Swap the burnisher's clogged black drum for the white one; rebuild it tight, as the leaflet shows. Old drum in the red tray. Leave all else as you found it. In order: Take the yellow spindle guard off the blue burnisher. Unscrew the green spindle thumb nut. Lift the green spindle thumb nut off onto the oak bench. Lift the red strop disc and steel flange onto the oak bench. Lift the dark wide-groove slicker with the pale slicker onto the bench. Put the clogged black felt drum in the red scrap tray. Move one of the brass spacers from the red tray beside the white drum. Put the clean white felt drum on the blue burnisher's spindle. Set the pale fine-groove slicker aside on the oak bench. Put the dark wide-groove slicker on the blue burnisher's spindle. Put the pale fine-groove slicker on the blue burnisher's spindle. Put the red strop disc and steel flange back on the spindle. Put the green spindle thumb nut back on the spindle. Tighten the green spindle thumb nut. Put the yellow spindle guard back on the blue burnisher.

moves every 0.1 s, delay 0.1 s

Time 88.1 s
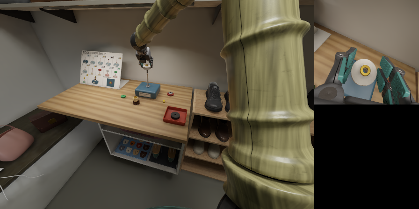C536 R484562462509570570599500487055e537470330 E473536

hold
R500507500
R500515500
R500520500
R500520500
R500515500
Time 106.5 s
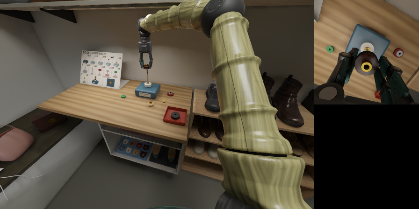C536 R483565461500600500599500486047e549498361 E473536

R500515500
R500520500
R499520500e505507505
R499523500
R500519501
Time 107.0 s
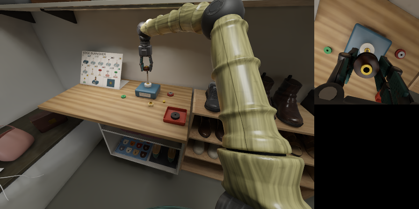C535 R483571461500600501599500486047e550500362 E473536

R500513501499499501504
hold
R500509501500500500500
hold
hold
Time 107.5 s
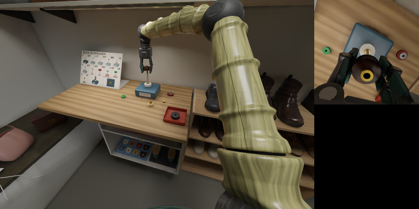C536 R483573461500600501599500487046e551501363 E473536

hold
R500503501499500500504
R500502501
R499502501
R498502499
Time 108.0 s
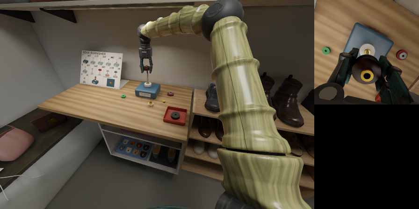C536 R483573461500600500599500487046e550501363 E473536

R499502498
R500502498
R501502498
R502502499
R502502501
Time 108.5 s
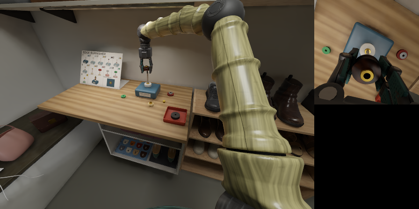C536 R483573460500600500599500487046e551500362 E473536

R501502502
R500503502
R499503501
R499504500
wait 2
R499503501
R499502501
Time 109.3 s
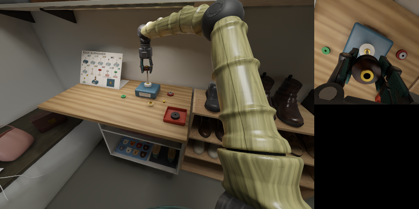C536 R483573461500600500599500487046e551501363 E473536

R499502500
R499502498
R500502497
R501502497
R502502499
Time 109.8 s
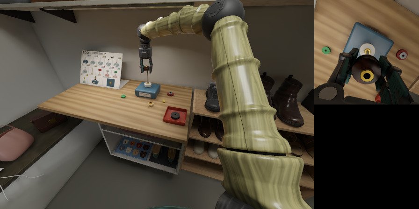C536 R483573460500600500599500487046e551500362 E473536

R502502501
R502502503
R500502503
R499503501
R498502500
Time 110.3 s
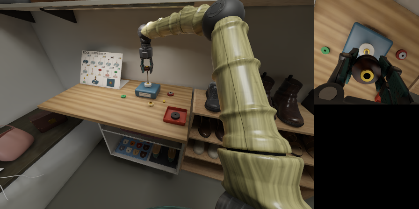C536 R484574461500600500599500487046e551501363 E473536

R498501500
R498500500
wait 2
R498509500
R497517500
R497518501
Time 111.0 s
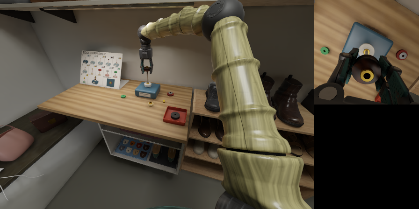C536 R484575461500600500599500487046e551501363 E473536

R497512500
hold
hold
R497501500
R497498500
R497495500
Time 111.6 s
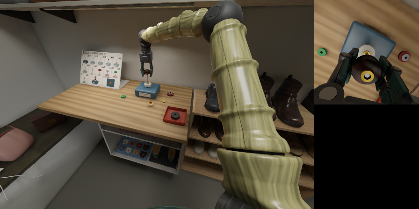C536 R484580461500600500599500486046e551502364 E473536

R497492500
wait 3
R497498500
R498499500
R498502500
R498504500
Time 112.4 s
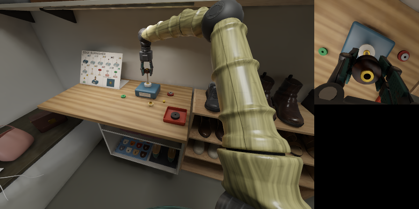C536 R484578461500600500599500486046e551502363 E473536

hold
hold
R498502499
R498505499
R498504500
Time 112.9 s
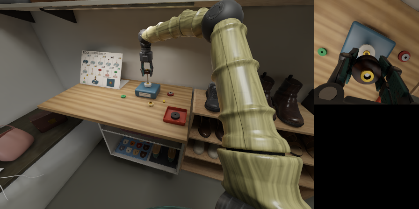C536 R484580461500600500599500486046e551502364 E473536

hold
hold
R498500500
R498497500
R498495500
R498492500
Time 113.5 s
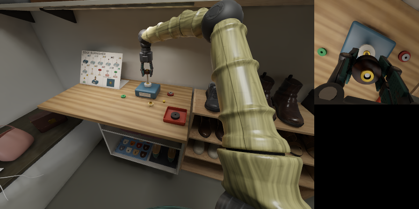C536 R484580461500600500599500486046e551502363 E473536

hold
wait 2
R498499499
R499499499
R499502499
R499505499
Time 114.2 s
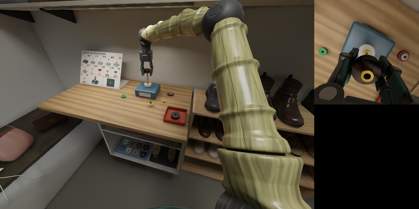C536 R484578461500600500599500486046e551501363 E473536

hold
hold
R499501499
R499503499
R499504499
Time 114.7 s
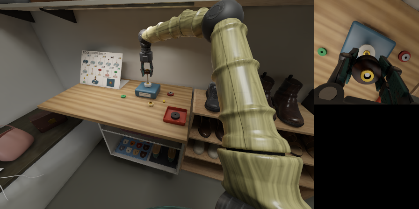C536 R484580461500600500599500486046e551502363 E473536

hold
R499503499500500500500
hold
hold
R500502500
R500501500
hold
R500502500
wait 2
R501500500
R501498500
hold
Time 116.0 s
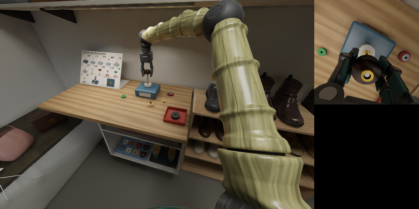C536 R484580461500600500599500486046e552502363 E473536

hold
R499501499
R500503499
R500503500
hold
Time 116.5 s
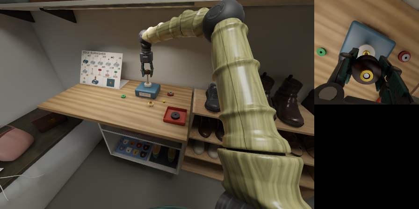C536 R484581461500600500599500486046e552502363 E473536

hold
hold
R500504499
R500510499
R500513500
R500513500
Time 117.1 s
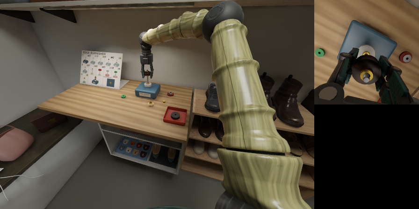C536 R484584461500600500599500486046e552502364 E473536

R500516499
R500520499
R499518500
R499512500
hold
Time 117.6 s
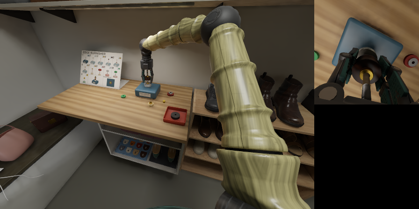C536 R484593461500600500599500486046e552505366 E473536

R500500499
hold
hold
R500500500500500500518
hold
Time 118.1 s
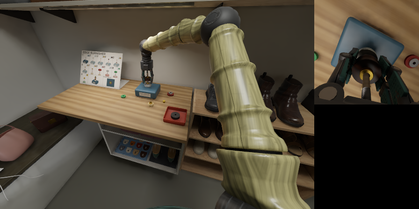C536 R484594461500600500599500486046e552506366 E473536

hold
R499499499
hold
hold
hold
R500489500
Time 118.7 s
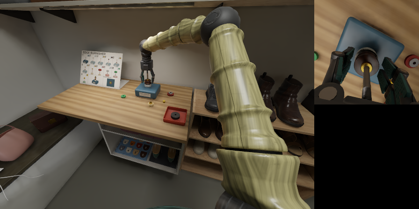C536 R484593461500600500599500486064e552506366 E473536

R500477500
R500464499
R499457499
R499454500
R500456498500500500497
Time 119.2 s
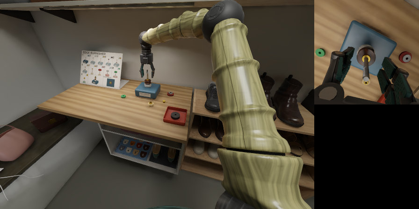C536 R484580461500600500599500486064e552501363 E473536

R501465490e505488491
R503475481e513485487
R506490466e523480482
R507502454500499500500
R508514451
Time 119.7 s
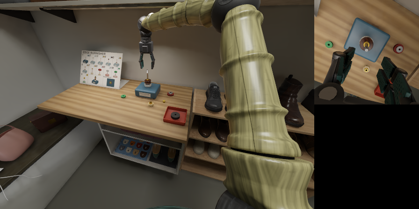C536 R486564452500600500599500487061e557493356 E473536

R508524453499499500500
R506536461499499499500
R505544469499499499500
R504547473499499500500
R504548475
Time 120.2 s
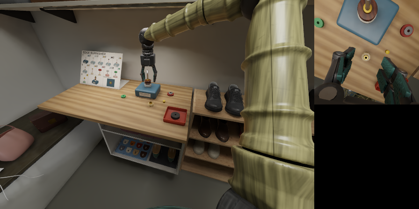C536 R489579430500600501599500489061e569486348 E473536

R503549480500499500500
R501549485
R501542492
R501528497
R500513499
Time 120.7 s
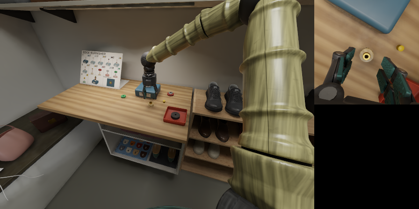C536 R490605420501600500599500490061e570490351 E473536

R499504499
hold
hold
R500508500
R500516500
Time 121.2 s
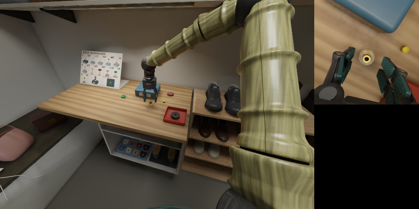C536 R490608420500600500599500490061e569491352 E473536

R500520500e500510509
R500519500500500500489e500510508
R500515500e498507506
R499510499e498504504
R499505499e499501502
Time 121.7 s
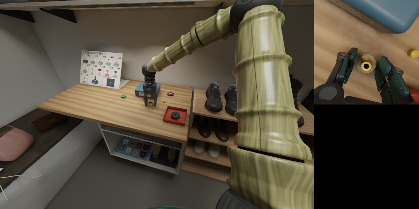C536 R490617420500600500599500490050e568495356 E473536

hold
R500500500
R500500500500500500494
hold
hold
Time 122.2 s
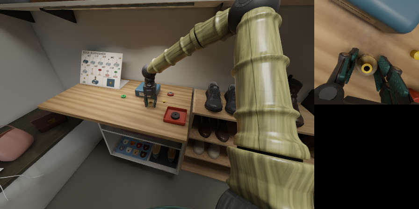C536 R490619420500600500599500490044e568495357 E473536

hold
R500499499500500500495
hold
R500500500500500500492
hold
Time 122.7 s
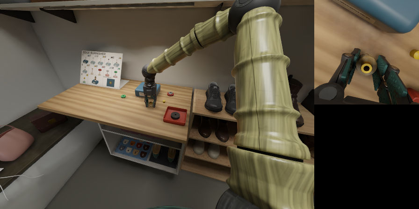C536 R490619420500600500599500490039e568495357 E473536

hold
hold
R499494499500500500504
R500485499
R500469500
R499455500
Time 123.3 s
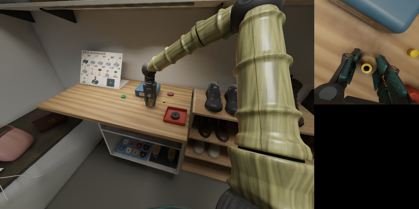C536 R491615420500600500599500490039e569494355 E473536

R498447503
R498444508500501500500
R497446515
R497448521
R495450524500501500500
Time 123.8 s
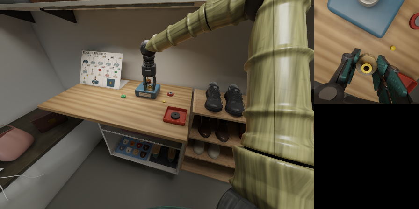C536 R490586425500600500599500489039e572487348 E473536

R495452526
R494458534500501499500
R492469542
R491486549500501500500
R492499551
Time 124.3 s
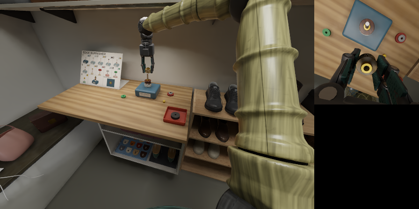C536 R487564444500600499599500487039e563488351 E473536

R493505543
R494506531
R496503516
R499501505
hold
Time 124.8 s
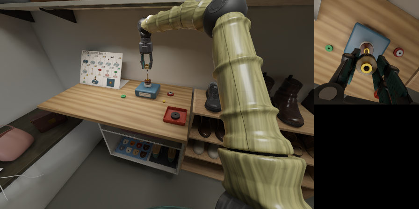C536 R484566460500600500599500487039e551498361 E473536

hold
hold
hold
R500507500
R500514501
R500519501
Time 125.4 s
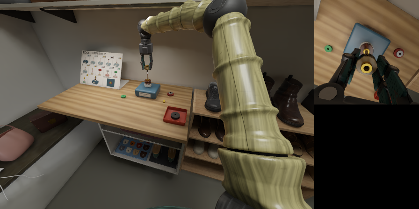C536 R484568461500600500599500487039e551498361 E473536

R500520500
R500515499
R499508499
R499503499
hold
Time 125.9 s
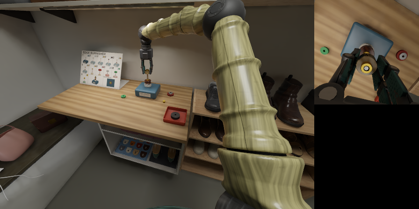C536 R484575461500600500599500487039e551500362 E473536

hold
hold
hold
hold
R500508500
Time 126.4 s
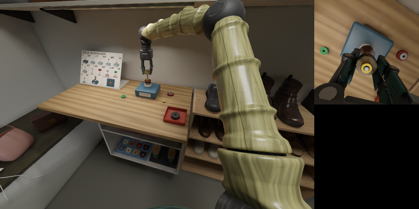C536 R484576461500600500599500487039e551500362 E473536

R500516500
R500516500
R500510500
R500503499
hold
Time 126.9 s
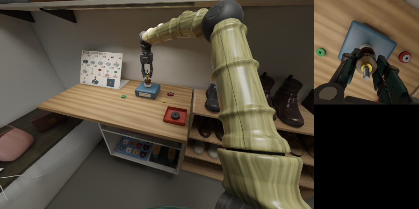C536 R484582461500600500599500487039e551502364 E473536

hold
R500505500
R500510500e503505503
R500511500e503505503
R500509500e501503502
Re500502501
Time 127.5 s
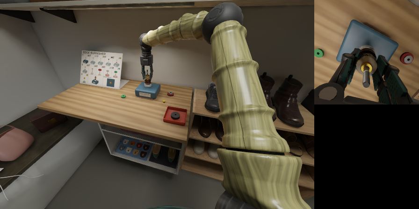C536 R484586461500600500599500487039e552503364 E473536

hold
hold
hold
R500500499500500500517
hold
hold
